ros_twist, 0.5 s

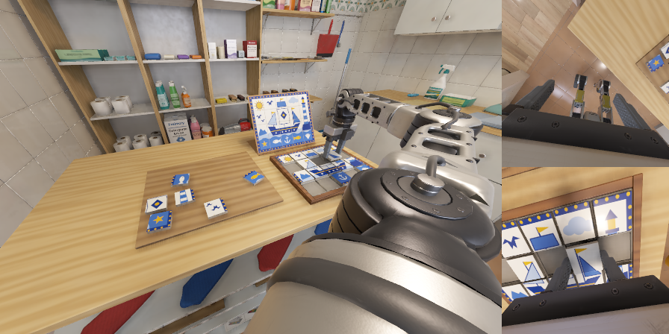R 197 -727 41, 0 0 -100, -49 -87 0, 54. L 377 145 246, 0 0 -100, 0 -100 0, 110. Base. Head -52 36. Camera 94 -69 387, 50 -64 -58, -78 -62 0

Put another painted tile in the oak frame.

right_twist: {linear: {x: 0.000, y: 0.000, z: -0.018}, angular: {x: 0.00, y: 0.00, z: 0.00}}
right_gripper: {position: 0.066}
left_twist: {linear: {x: 0.000, y: 0.000, z: 0.000}, angular: {x: 0.00, y: 0.00, z: 0.00}}
left_gripper: {position: 0.110}
cmd_vel: {linear: {x: 0.000, y: 0.000}, angular: {z: 0.000}}
head: {pan: 0.00, tilt: 0.00}
